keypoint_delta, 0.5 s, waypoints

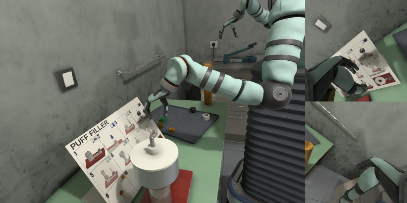R 478 91 1164, 0 100 0, -74 0 68, 81, tips 13 -10 103, 18 89 104, 3 90 105. L -21 296 582, -1 100 1, 100 1 -9, 43, tips 13 -11 104, 18 -67 106, 3 -67 105. Base. Camera 489, -5 38 92, 99 13 0

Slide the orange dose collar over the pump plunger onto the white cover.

R500500500t500500500 L558601652494500465510500535t500500500i500500500 B500500500
